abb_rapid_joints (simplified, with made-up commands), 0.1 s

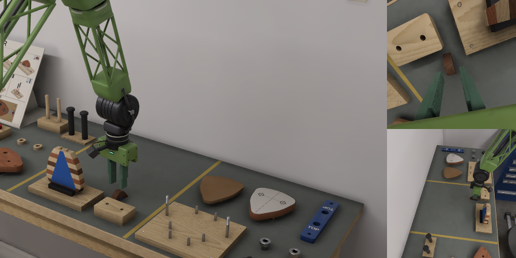R joints 1 39 124 1 18 -1, 711 -9 45, 0 0 -100, 2 100 0, 32. Torso joints 684. Base. Camera -346 -1028 883, 74 53 -41, 60 -80 4
MoveAbsJ [0.9,38.9,123.5,0.7,17.8,-0.6], v10, fine, tool0;
g_MoveTo 31.6;
Set_torso [684.0];
Set_base [0.0,0.0,0.0];

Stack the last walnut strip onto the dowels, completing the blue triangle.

MoveAbsJ [1.0,39.3,123.5,0.7,17.4,-0.1], v50, fine, tool0;
Set_base [0.0,0.1,0.0];
